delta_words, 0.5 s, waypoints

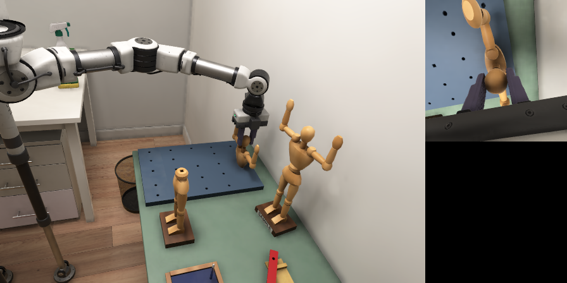R 181 573 819, 0 100 0, 96 0 29, 32. Base. Camera 1457, 7 58 81, 99 -11 0

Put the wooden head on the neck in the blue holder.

R down 18 tipaway 0 close 10 B500500500
